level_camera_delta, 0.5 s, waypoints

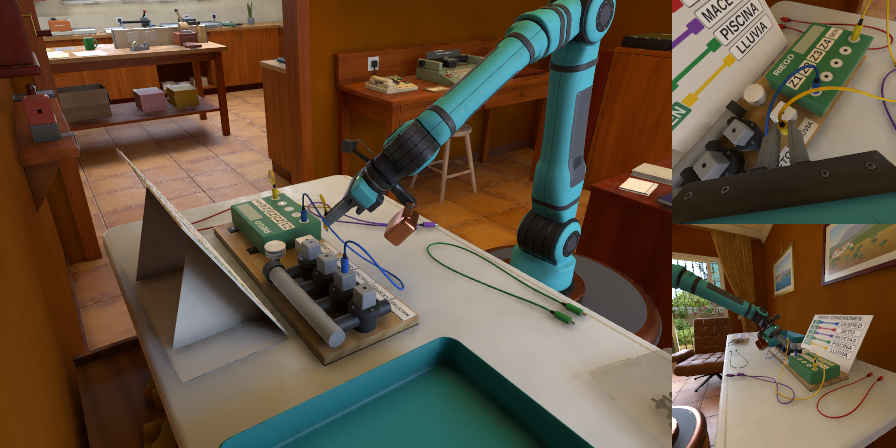R -15 441 892, -69 71 13, 20 1 98, 12. Camera 558, 0 46 89, 100 1 0

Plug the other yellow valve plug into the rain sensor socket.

R490508496501499502488
